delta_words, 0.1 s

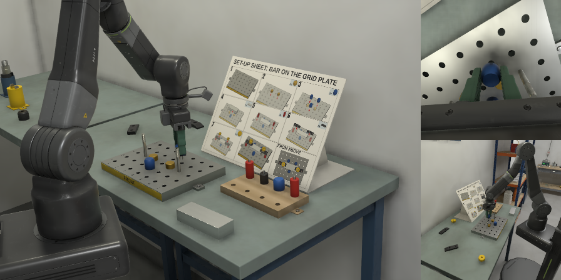R -125 616 1508, 0 100 0, 29 0 -96, 27. Camera 1547, -3 37 93, 100 7 0

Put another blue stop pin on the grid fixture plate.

R down 2 close 27
